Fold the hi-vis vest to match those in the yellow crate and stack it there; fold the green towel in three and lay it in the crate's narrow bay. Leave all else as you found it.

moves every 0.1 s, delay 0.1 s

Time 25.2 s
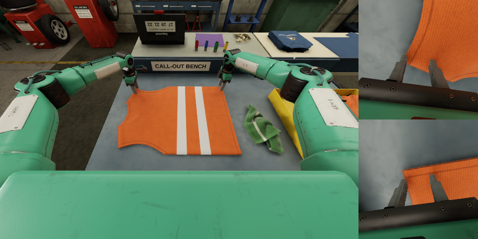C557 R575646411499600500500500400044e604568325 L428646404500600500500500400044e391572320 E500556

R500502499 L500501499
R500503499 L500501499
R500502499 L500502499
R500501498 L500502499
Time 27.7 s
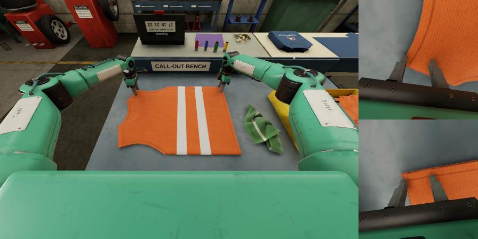C557 R575649412499600499500499400044e602570326 L428650404500600500500500400044e392574320 E500556

hold
R500502499501500500495 L500502499500500500495
R500502498
R500502497500500500493 L500503498500500500494
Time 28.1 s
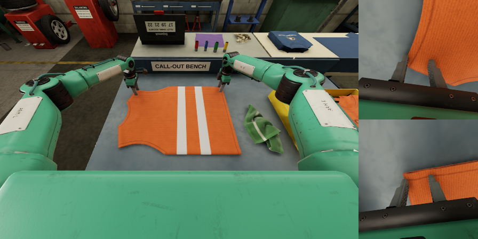C557 R575649412499600499500499400039e602570326 L428650404500600500500500400039e392574321 E500556

L500503497
R500502497500500500496 L500502496500500500495
L500502496
R501503497501500500493 L500503496500500500494
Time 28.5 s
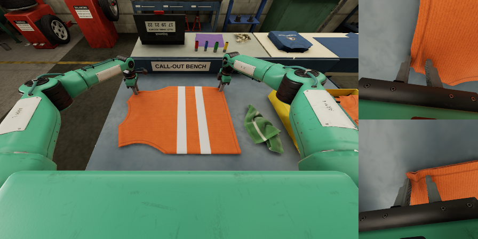C557 R575649411499600499500499400028e602570326 L428650403501600500500500400028e391574320 E500556

R501502496
R501502496500500499496 L500502496500500500495
R500503497
R500503497500500500492 L499503497500500501493
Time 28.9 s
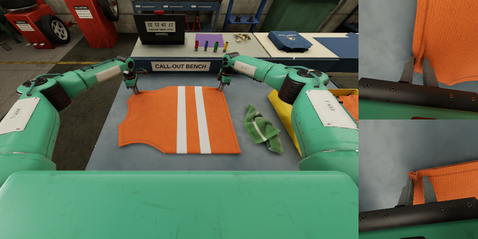C557 R575649411500600499500499400018e604570325 L428650403501600500500500400018e390574320 E500556

R500502496 L500503496
R501502496500500500494 L500503496499500500488
R501503496500500500494 L500503495
R501503495 L500503495
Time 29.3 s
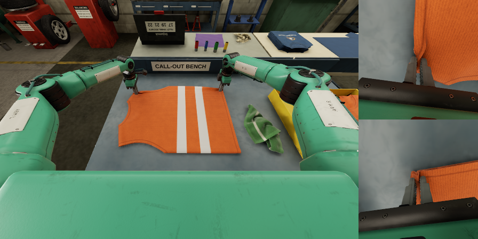C557 R575649410500600499500499400008e605570325 L428650402500600500500500400008e390574320 E500556

L500503495
R501502497
hold
R500503498
hold
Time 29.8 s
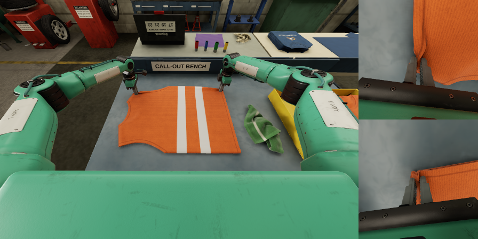C557 R575649409499600500500500400008e606569324 L428650401501600500500500400008e389574319 E500556

hold
R501501496 L500501496500500500500
R501499493501499499500 L500500493501500500500
R501496490502500499500 L499497491502500500500
R501493488503500500500 L499495489502500500500
R501491486503500500500 L500492488503500501500
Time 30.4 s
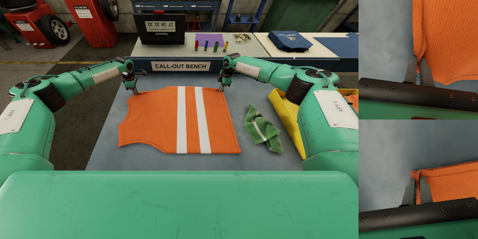C557 R575649406500600501500501400008e609568322 L428649399501600501500501400007e386574317 E500556

R501489485504500500500 L500491488503500501500
R501488485504500500500 L500490488503500500500
R501488485504500500500 L499490489504500500500
R501489485504500500500 L499490489504500500500
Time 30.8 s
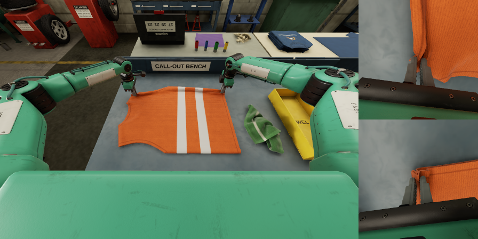C557 R575645401500600506500506400008e618565318 L428646394500600505500505400007e380572313 E500556

R500488486504500500500 L500490489504500500500
R501488486504500500500 L499490490505500500500
R501488485505500500500 L500490490505500500500
R500488485505500500500 L500491489505500500500
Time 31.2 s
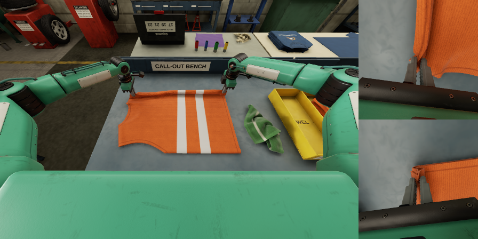C557 R576640395500599512500512401008e625561313 L428642390500599512500512401007e375570309 E500556

R500487486505500500500 L500490489506500500500
R501488487505500500500 L499490490506500500500
R501488486506500500500 L499490490505500500500
R500488486506500500500 L500490491505500500500
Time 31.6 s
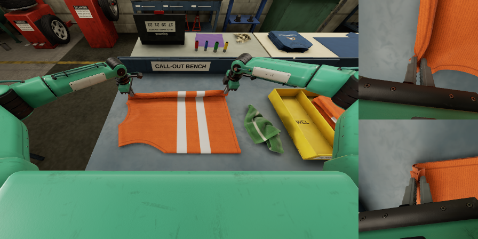C557 R576635390500598519500519402008e632559308 L428638386500598520500520402007e369569305 E500556

R500487487505500500500 L500490491506500500500
R500487487505500500500 L500490491506500500500e492495492
R501487487505500500500 L500490491505500500500e493495493
R501488487505500500500 L500490492505500500500e494495494
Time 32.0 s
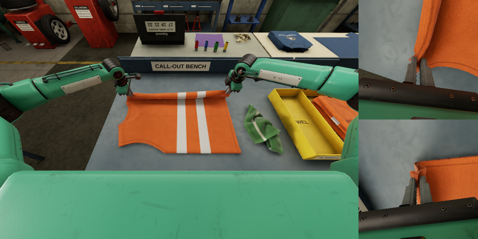C557 R576631384500596527500527404008e637557303 L428634383500596527500527404007e365567300 E500556

R500489489505500500500 L499492493505500500500
R500491491 L499493494
R500494493502500500500 L500495496502500500500
L500497498502500500500
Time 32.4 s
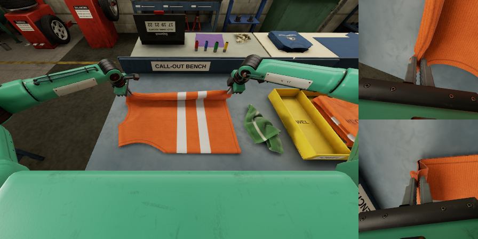C557 R576626380500594533500533406008e641555299 L428631380500595533500533405007e362565298 E500556

hold
R500499499
hold
hold
hold
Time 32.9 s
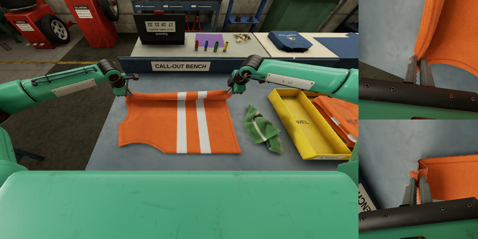C557 R576626379500594534500534406008e642555298 L428630380500594534500534406007e362565297 E500556

hold
hold
hold
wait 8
R500500496502500500500 L500500498502500500500
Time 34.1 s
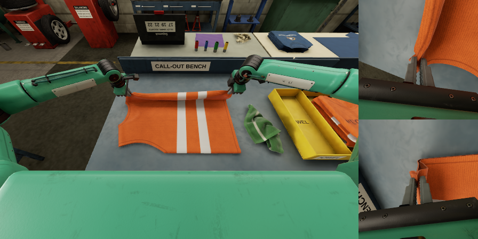C557 R576626379500594534500534406008e642555298 L428630380500594534500534406007e362565297 E500556

R500502493504500500500 L500501496505500500500
R500504489507500500500 L500503495507500501500
R500506486509500500500 L499504494508500501500
R501508486510500500500 L500505495510500500500
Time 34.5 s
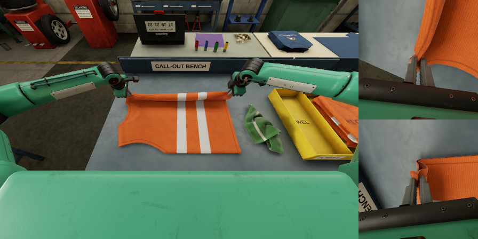C557 R576627377500592539500539408008e644556295 L428631379500592539500539408007e360566295 E500556

R500509487510500500500e508505489 L500506496511500500500
R500511489510500500500 L500508497511500500500
R499511492511500500500 L499508498511500500500
R500512495511500500500 L500508499511500500500
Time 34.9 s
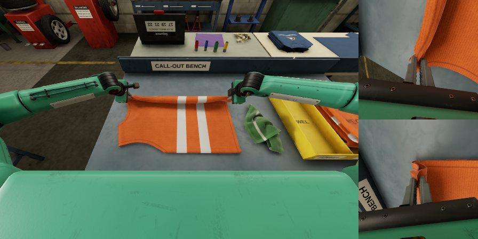C557 R576630372500586552500552414008e647558290 L428634377500586552500552414007e358569291 E500556

R500513498510500500500 L500509499511500500500
R500513500509500500500 L499510501510500500500
R500514500509500500500 L499511502510500500500
R501514501509500500500 L499511503509500500500
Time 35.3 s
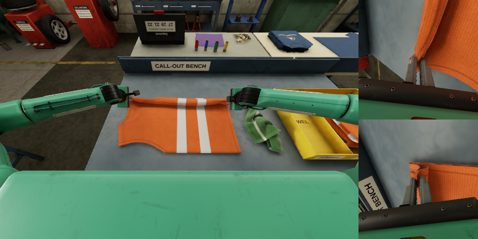C557 R575636371500577563500563423007e649563288 L428638377500577564500564423007e356573288 E500556

R501513501508500500500 L500510503508500500500
R500510501507500500500 L500507503506500500500
R500507501505500500500 L500505502505500500500
R500503501
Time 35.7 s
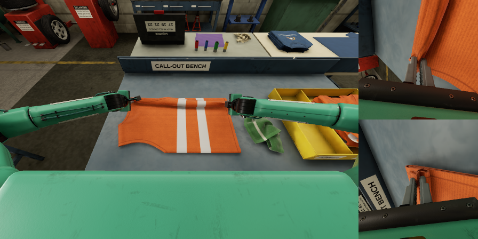C557 R575642372500570572501572430007e649569287 L428642379500570572500572430007e356577287 E500556

R500501500
hold
hold
R500498500499501500523 L500498500499500500523
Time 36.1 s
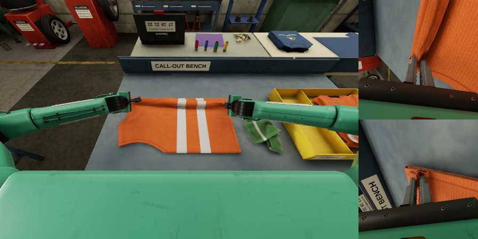C557 R576643372500568573501573432007e648570287 L428643379500568573500573432007e356578286 E500556

R500497501 L500497501498500500500
R500496502497500501500 L500497502497500500500
R500497501496500501500 L500497501496500500500
R500498499495500500500 L500497499495500500500
